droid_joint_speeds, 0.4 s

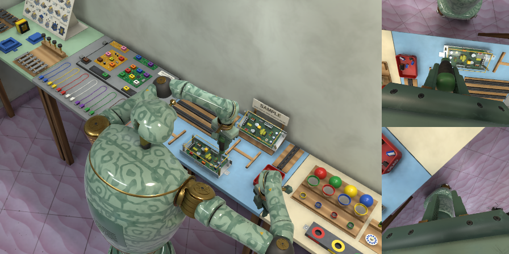R joints 76 93 -73 135 -126 101 -141, 332 -385 121, 1 0 -100, -47 -88 0, 28. L joints 110 -6 -88 79 137 -113 -65, 434 -106 224, 0 -1 -100, 13 99 -1, 29. Torso joints 278. Base. Camera -557 -688 1602, 53 40 -75, 63 -78 2

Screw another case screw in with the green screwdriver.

[0.00, 0.00, 0.00, 0.00, 0.00, 0.00, 0.00, 0.74, 0.27, 0.00, -0.32, 0.01, 0.12, 0.40, 1.43, 0.83, 0.000, 0.000, 0.000, 0.000]
